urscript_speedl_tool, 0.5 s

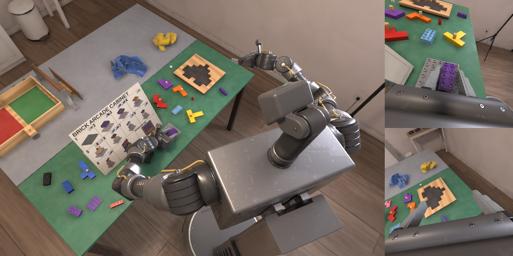R 304 1012 1025, -40 57 72, 88 0 48, 110. L -80 1267 684, 55 54 64, 76 0 -65, 41. Base. Camera 1297, 2 87 49, 100 -3 0

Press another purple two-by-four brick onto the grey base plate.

speedl(in_tool([0.000, 0.000, 0.000, 0.00, 0.00, 0.00]), a=5) # right
rq_move(0) # right
speedl(in_tool([0.013, 0.000, -0.017, 0.00, 0.00, 0.00]), a=5) # left
rq_move(161) # left
set_base([0.000, 0.000, 0.000])
